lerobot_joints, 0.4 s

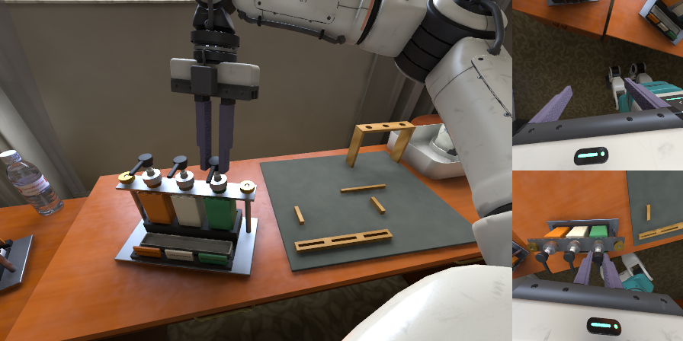R joints 119 39 -101 86 -54 97 100, 450 -168 201, -15 20 -97, -78 -62 -1, 24. L joints 6 137 33 100 -32 109 -147, 279 301 367, 0 0 -100, 0 -100 0, 128. Torso joints 210. Base. Head -34 37. Camera 140 -48 433, 66 -44 -61, -56 -83 0
{"right_j1.pos": 118.9, "right_j2.pos": 38.8, "right_j3.pos": -100.6, "right_j4.pos": 85.5, "right_j5.pos": -53.9, "right_j6.pos": 96.9, "right_j7.pos": 100.0, "right_grip.pos": 19, "left_j1.pos": 6.3, "left_j2.pos": 137.4, "left_j3.pos": 33.1, "left_j4.pos": 99.8, "left_j5.pos": -32.1, "left_j6.pos": 109.1, "left_j7.pos": -147.1, "left_grip.pos": 100, "t1.pos": 209.8, "forward.pos": 0.0, "left.pos": 0.0, "turn_left.pos": 0.0, "pan.pos": -34.0, "tilt.pos": 37.4}

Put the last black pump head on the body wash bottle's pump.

{"right_j1.pos": 117.0, "right_j2.pos": 39.1, "right_j3.pos": -101.4, "right_j4.pos": 86.6, "right_j5.pos": -54.9, "right_j6.pos": 95.3, "right_j7.pos": 99.8, "right_grip.pos": 0, "left_j1.pos": 5.8, "left_j2.pos": 137.8, "left_j3.pos": 33.2, "left_j4.pos": 99.2, "left_j5.pos": -32.1, "left_j6.pos": 109.1, "left_j7.pos": -147.4, "left_grip.pos": 100, "t1.pos": 208.5, "forward.pos": 0.0, "left.pos": 0.1, "turn_left.pos": 0.0, "pan.pos": -33.9, "tilt.pos": 37.3}
